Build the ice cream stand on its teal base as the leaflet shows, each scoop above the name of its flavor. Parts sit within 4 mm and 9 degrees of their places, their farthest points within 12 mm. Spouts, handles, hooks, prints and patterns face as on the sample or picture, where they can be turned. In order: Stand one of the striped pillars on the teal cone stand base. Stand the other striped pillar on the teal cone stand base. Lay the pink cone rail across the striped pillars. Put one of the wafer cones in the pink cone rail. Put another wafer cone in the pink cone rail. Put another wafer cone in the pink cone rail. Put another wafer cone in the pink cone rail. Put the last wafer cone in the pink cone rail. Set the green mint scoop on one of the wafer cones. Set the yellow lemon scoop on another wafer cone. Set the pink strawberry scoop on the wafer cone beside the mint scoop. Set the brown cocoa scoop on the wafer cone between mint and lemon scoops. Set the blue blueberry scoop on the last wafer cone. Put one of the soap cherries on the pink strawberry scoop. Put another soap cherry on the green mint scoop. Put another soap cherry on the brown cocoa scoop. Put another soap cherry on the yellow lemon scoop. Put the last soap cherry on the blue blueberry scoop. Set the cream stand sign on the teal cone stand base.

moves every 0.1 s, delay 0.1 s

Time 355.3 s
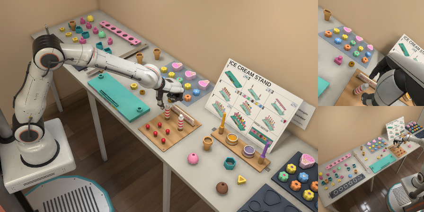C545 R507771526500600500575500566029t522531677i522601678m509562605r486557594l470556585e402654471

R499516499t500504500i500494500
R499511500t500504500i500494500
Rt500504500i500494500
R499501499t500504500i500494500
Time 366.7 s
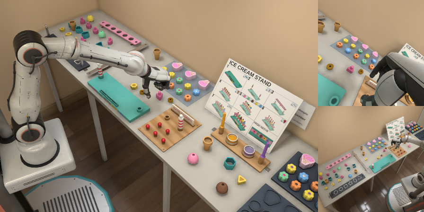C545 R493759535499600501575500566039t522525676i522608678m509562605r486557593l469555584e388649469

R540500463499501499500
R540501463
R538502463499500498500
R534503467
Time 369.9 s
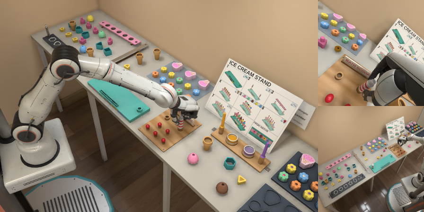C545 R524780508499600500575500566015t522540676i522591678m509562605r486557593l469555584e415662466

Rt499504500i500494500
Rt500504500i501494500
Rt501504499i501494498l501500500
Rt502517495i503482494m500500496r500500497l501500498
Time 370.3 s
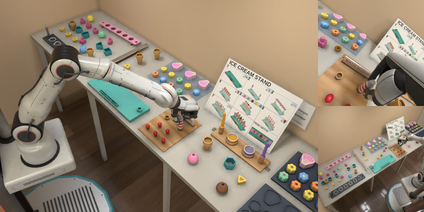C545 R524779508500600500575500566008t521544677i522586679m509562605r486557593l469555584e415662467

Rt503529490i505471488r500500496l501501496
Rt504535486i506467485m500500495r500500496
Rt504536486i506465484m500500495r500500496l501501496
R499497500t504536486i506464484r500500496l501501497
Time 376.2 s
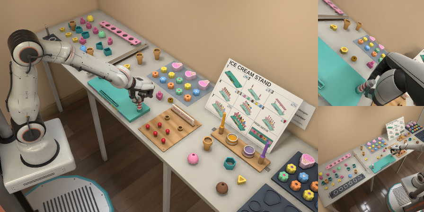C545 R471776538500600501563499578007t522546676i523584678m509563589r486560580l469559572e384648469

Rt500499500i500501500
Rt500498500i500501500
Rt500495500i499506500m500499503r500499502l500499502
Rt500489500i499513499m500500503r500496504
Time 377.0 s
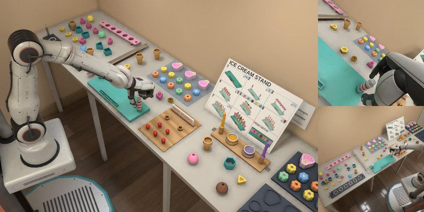C545 R471776538500600500563500578037t521526676i522606678m509562598r486558588l469556579e384648469

Ri500507500m500500506r500500503l500500502
Rr500500503l500500502
Rr500500503l501500502
Rr500500503l501500502
Rl501500502
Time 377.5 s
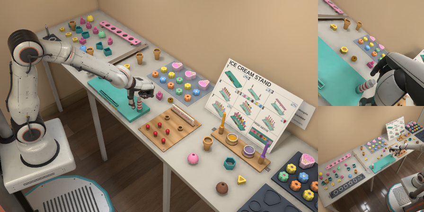C545 R471776538500600500563499578051t521517676i522616678m509562605r486557592l469556582e384648469

Rl500500502
R500498499l500499502
R500492499
R499486499
R499482499
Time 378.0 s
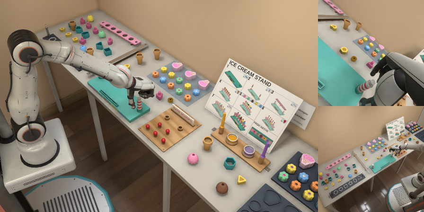C545 R471775538501600500563499578051t521517676i522616678m509562605r486557594l470555585e383648469

R499480499
R500477500
R502479501
R510483507
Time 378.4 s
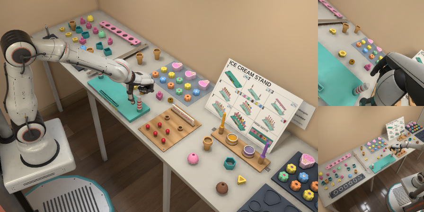C545 R471767538501600500563499577051t521517676i522616678m509562605r486557594l470555585e378646466

R518490512
R519495513
R514498509
R506499504
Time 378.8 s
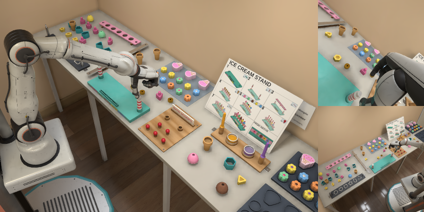C545 R477762543500600500563500578051t521517676i522616678m509562605r486557594l470555585e382647468

hold
hold
R500499499
Rt500497501i501505501m499500506
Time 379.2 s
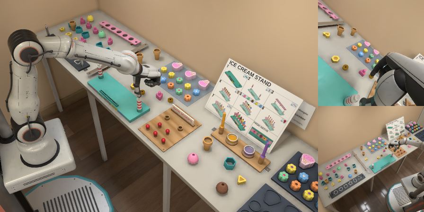C545 R479762544500600500563500578051t521517676i522616678m509562605r486557594l470555585e383648469

Rt500487502i504515502m498502529
Rt500476501i507526501m498531559
Rt500475498i508525498m500576561
Rt500482497i504515497m502572537
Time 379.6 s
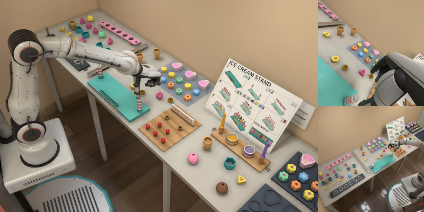C545 R479762544500600500563500578077t521502678i526634680m507567641r486557594l470555585e384648469

Ri505505499m502551510
Rm501521500
hold
hold
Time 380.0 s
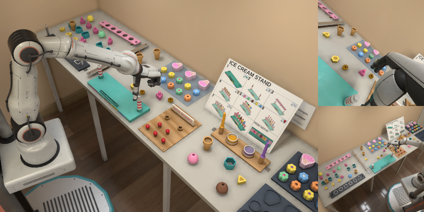C545 R479762544500600500563500578136t521485675i533648677m509646678r486557594l470555585e384648469

Rm500501500
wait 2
B500501500
B500506500
B499515500
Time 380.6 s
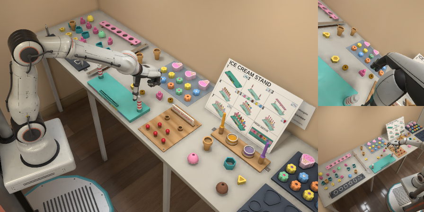C545 R479762544500600500563500578136t521484675i534648677m509649678r486557594l470555585e383648469

B498524500
B497532500
B497539500
B496546500
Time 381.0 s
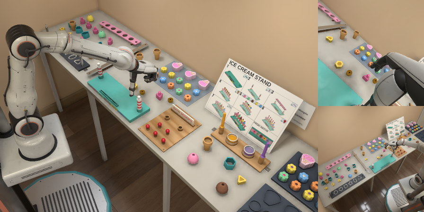C545 R473762554500600501563499578136t521484675i534648677m509649678r486557594l470555585e379648478

B496552500
B496557500
R499499500500500499500 B495562500
B495565500
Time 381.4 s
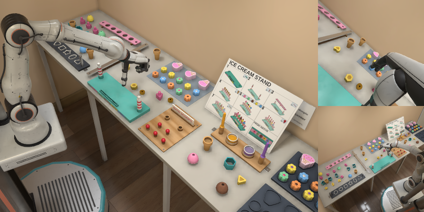C545 R461762575500600500563499578136t521484675i534648677m509649678r486557594l470555585e367648497

B495568500
B495568500
B495568500
B495567500
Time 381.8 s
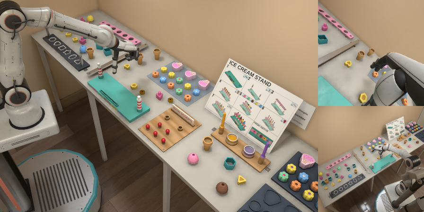C545 R446762601501600500563499577136t521484675i534648677m509649678r486557594l470555585e352648523

B495565500
B495563500
B495559500
B496553500
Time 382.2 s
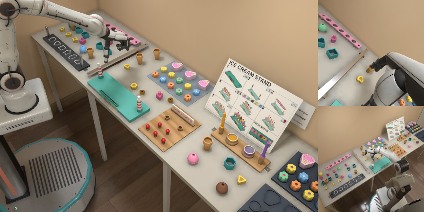C545 R432762626501600500563499578136t521484675i534648677m509649678r486557594l470555585e337648548

B496547500
B497540500
B497533500
B498525500
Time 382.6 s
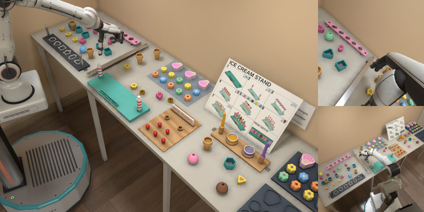C545 R421762643501600500563499578136t521484675i534648677m509649678r486557594l470555585e327648566

B499516500
B500508500
hold
hold
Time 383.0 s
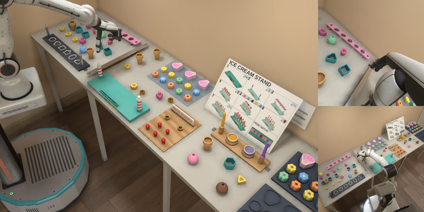C545 R418762648501600500563499578136t521484675i534648677m509649678r486557594l470555585e323648573

hold
hold
hold
hold
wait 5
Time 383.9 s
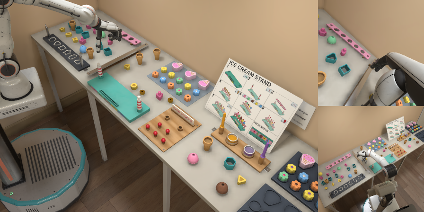C545 R419762648501600500563499578136t521484675i534648677m509649678r486557594l470555585e323648573

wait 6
R500494505t500510501i500492501m500495500
R501489513t500515501i500487501m500489500
R502490528500501500500t500515501i500487500m500488500
R502496541500502500500t500512500i500489500m500488500
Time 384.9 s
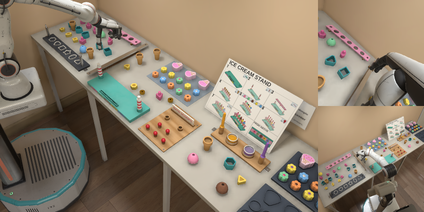C545 R419759652501600500563499577120t521497676i533637678m509641678r486557594l470555585e323648574

R503502547t500513500i500488500m500488500
R504505550501501500500t500513500i500488500m500488500
R504507550501502500500t500506500i500489500m500488500
R503508550t500504500i500495500m500489500
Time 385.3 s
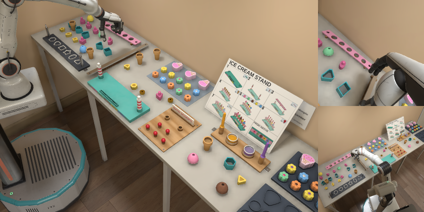C545 R421760673500600499565501576089t521512677i533621678m509625678r486557594l470555585e330652583

R503507550501501499500t500503500i500496500m500495500
R503508549501502499500t500503500m500497500
R503508550502502499500t500507500i500495500m500497500r500500499l501501499
R503508549502501499500t500501500i500499500m500499500r499500500l501500500
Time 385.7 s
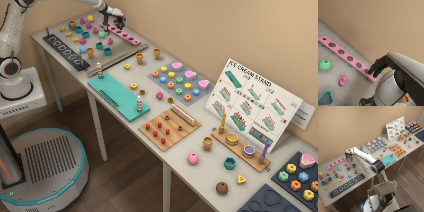C545 R422764696500600499567501574079t521516677i533616678m509617678r486557594l470555585e337660597

R503508549502501499500i500501500
R504509548501502499500r500500501
R504511548501502499500
R504513548
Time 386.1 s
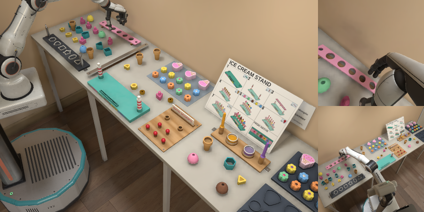C545 R424768717500600499569501572078t521517677i533616678m509616678r486557594l470555585e343672611

R503516545502501499500
R503519539502501499500
R502519525
R501515512501501499500
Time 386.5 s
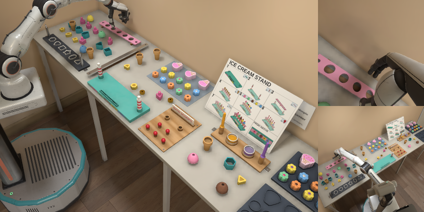C545 R425777736500600499570501571078t521517677i533616678m509616678r486557594l470555585e347690625

R501507504
hold
hold
R500498498501500500500
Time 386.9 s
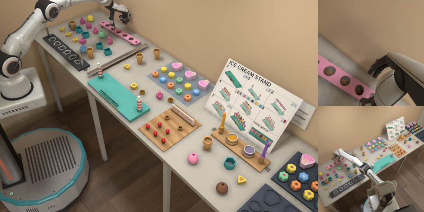C545 R425780738501600499571500570078t521517677i533616678m509616678r486557594l470555585e348695628

hold
hold
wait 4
R499498498
hold
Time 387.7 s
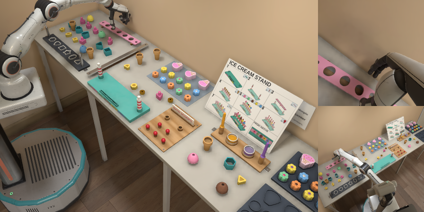C545 R426780738500600500571500570078t521517677i533616678m509616678r486557594l470555585e348694627

hold
hold
R499505499t500505500i500495500m500495500
R497512500
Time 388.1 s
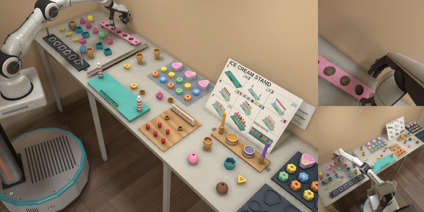C545 R425780738500600500571500570078t521517677i533616678m509616678r486557594l470555585e348694627

R497519500t500505500i500495500m500495500
R497522500t500499500i501500500m501500500
R498522499t500509499i500495499m500496499r500500498l500501498
R499518499t500501500i500498500m500498500r500500499l500501500
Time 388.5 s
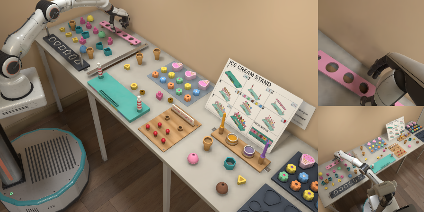C545 R424789739500600500571500570069t522521677i534611678m509611678r486557594l470555585e348697628

R499512499t500506500i499496500m500496500l500500499
R499509498t500499500i500501500m500500501r500500501l500500501
R499504499t500499500
R500500499m500501500
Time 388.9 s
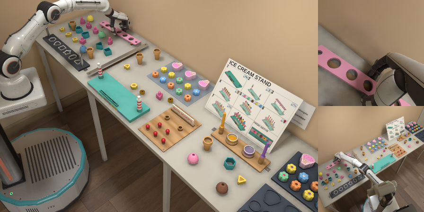C545 R424795738500600500571500570061t522526676i533608678m509608678r486557593l470556584e349699629

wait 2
Rt500505500i500496500m500495500
hold
Ri500496500m500495500
Rt500498500i500496500m500495500
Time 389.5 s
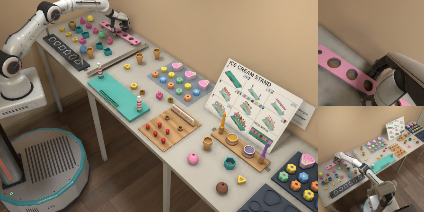C545 R424795739500600500571500570056t522528676i534606678m509605678r486557594l469556585e349699629

Ri500496500m500499500
Ri500496500
Ri500496500m500501500
Rt500507499i500498500m500496499l501500499
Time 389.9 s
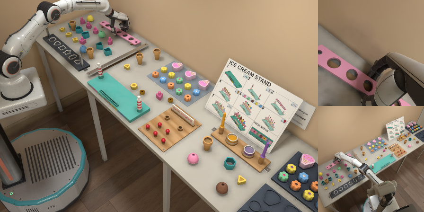C545 R424795739500600500571500570055t521525677i534601678m509603678r486557594l469556585e349699629

Rt501523496i499492498m500489497r500500496l501500497
Rt503537491i498485496m499483494l501500496
Rt503539490i498482496m499482494r500500496
Rt503539489i498480495m499480493r500500496l501501496
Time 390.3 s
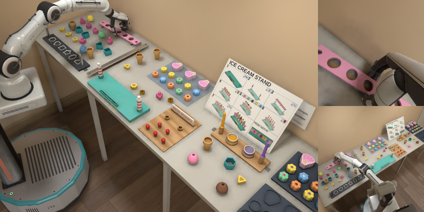C545 R424795739500600500571500570050t521529676i533600678m509601677r486557590l470556581e349699629

Rr500500496
Rr500501496l501501497
Rr500501496l500501497
R500493499
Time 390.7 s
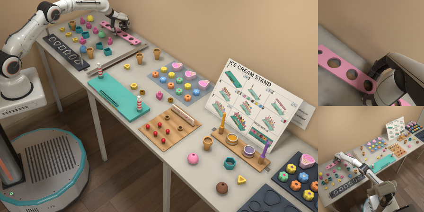C545 R424795739500600500571500570049t521530676i534600678m509600677r486557585l470557577e349699629

R500485499r499501496l500501497
R500472495
R500461487r499501497l500501497
R501457476
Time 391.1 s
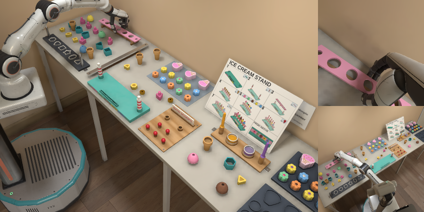C545 R425787737501600500571499570049t521530676i534600678m509600677r486558581l470559574e348696628

R503463465500500501500r500502499l500501499
R504472456
R504479451
R504486447r499502499
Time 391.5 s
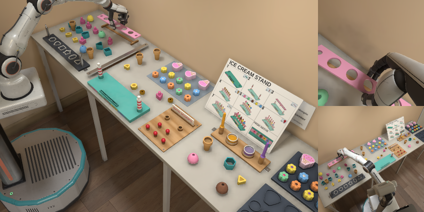C545 R426771719501600501571499570049t521530676i534600678m509600677r486560580l469560572e345675614

R505491446499501501500
R505493446
R504493445
R504494445
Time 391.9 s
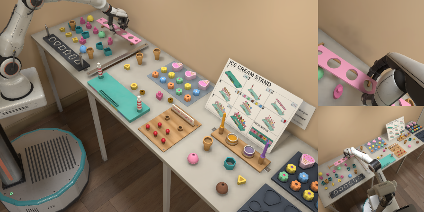C545 R428768699500600501572499570049t521530676i534600678m509600677r485561579l469560572e342666604

R505494445499501501500
R505494445
R505494446
R505494446
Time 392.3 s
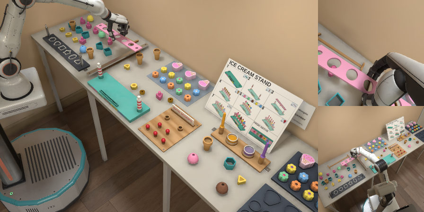C545 R431766675500600502572499569049t521530676i534600678m509600677r485561579l469560572e338657591

R505494446499501501500
R505494446
R505494445
R505494445
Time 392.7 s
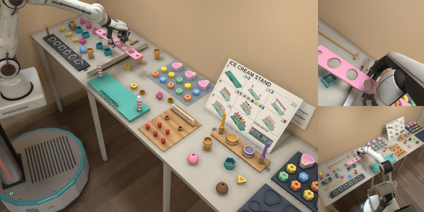C545 R433763652500600502573499568049t521530676i534600678m509600677r485561579l469560572e334652580

R504494444
R504494445499501501500
R505494445
R505494446
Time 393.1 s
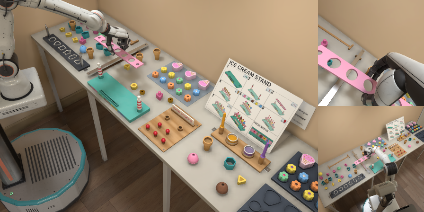C545 R435761629500600502573499568049t521530676i534600678m509600677r485561579l469560572e329649571

R504495446
R504495446498501500500
R505494446
R505495446499501501500
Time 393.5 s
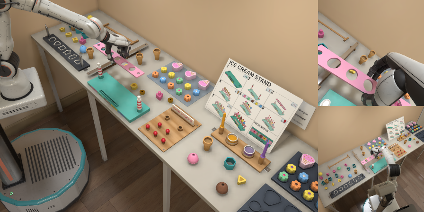C545 R438758602500600501574499567049t521530676i534600678m509600677r485561579l469560572e325648564

R505497446
R504500447
R504504450
R504509460
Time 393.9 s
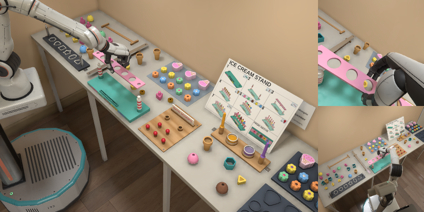C545 R440758582500600501574499567049t521530676i534600678m509600677r485561579l469560572e326648561

R502513475
R500512488
R499505496499501500500
hold
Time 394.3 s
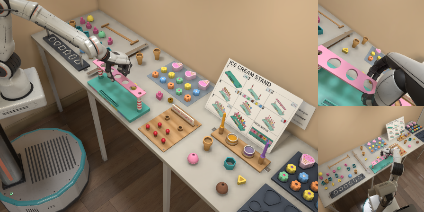C545 R441763573499600501574500567049t521530676i534600678m509600677r485561579l469560572e330649558

hold
hold
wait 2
R499500501
hold
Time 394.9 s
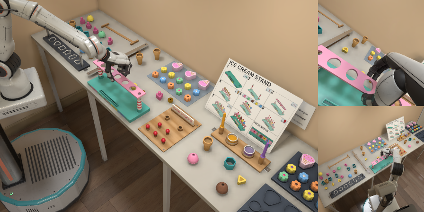C545 R441763573499600501575500566049t521530676i534600678m509600677r485561579l469560572e330649558

hold
hold
R498503501
R497507502501500501500
R498508501
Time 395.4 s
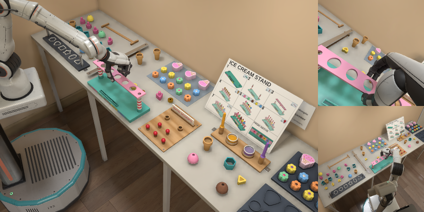C545 R441764573499600501575500566049t521530676i534600678m509600677r485561579l469560572e330649558

R499506500
R499506500
R499506500
hold
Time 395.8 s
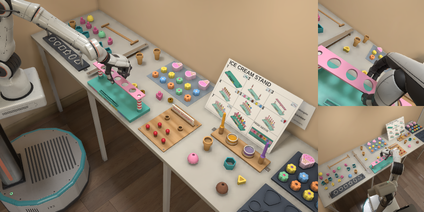C545 R440767574498600501575500566049t521530676i534600678m509600677r485561579l469560572e332650558

R499500500
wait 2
Rt501520496i499490498m500490497
Rt500501500i500499500m500499500
Rt500499500i500501500m500501500
